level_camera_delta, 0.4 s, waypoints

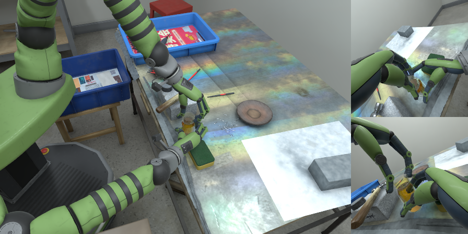R 40 729 638, -4 44 90, 96 -23 16, 53, tips 14 9 147, 23 76 144, 6 77 144. L 45 660 631, 0 100 0, -97 0 23, 46, tips 15 -10 146, 23 -70 144, 6 -71 145. Camera 1462, 0 72 69, 100 0 0

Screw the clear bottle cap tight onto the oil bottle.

R500500500500500500484t501523501i498481495m499489497 L500501500500500500482t501473501i498514495m500507496
